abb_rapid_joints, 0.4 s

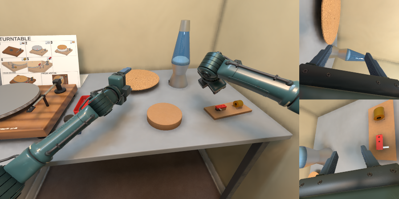R joints 86 36 -81 83 40 -85 -63, 665 -278 119, 63 -38 -67, -77 -43 -48, 60. L joints 50 24 -48 91 -3 -35 -41, 685 78 138, 95 -32 -5, 4 -4 100, 86. Torso joints 245. Base. Head -1 34. Camera 118 -2 413, 83 -2 -55, -2 -100 0
T_ROB_R: MoveAbsJ [86.4,36.5,-81.1,82.5,40.0,-84.6,-63.3], vmax, fine, tool0;
T_ROB_R: g_MoveTo 60.0;
T_ROB_L: MoveAbsJ [49.8,24.1,-48.2,91.1,-2.7,-35.4,-41.0], vmax, fine, tool0;
T_ROB_L: g_MoveTo 85.5;
Set_torso [245.5];
Set_base [0.0,0.0,0.0];
Set_head [-1.2,33.6];

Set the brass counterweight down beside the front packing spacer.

T_ROB_R: MoveAbsJ [88.4,35.6,-83.8,72.6,43.3,-93.5,-73.7], vmax, fine, tool0;
T_ROB_L: MoveAbsJ [50.4,21.6,-48.0,84.6,-3.0,-34.6,-40.3], vmax, fine, tool0;
Set_base [-0.1,0.1,0.0];
